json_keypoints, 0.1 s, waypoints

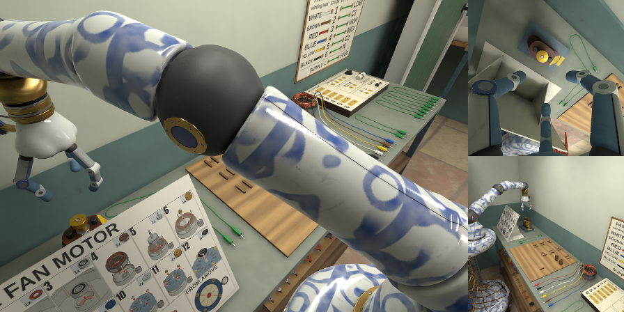R 663 136 259, -1 1 -100, -11 -99 -1, 73, tips 0 -45 146, 39 22 146, -39 22 147. Base. Camera 204 243 632, 44 -62 -65, -81 -58 0
{"arm": {"points": [663.9, 134.2, 379.3, 667.8, 182.3, 260.0, 657.8, 89.5, 258.8], "thumb": [0.0, -44.7, 146.3], "index": [38.7, 22.4, 146.4], "middle": [-38.6, 22.3, 146.5]}, "base": [0.0, 0.0, 0.000]}

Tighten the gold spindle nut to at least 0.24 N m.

{"done": true}
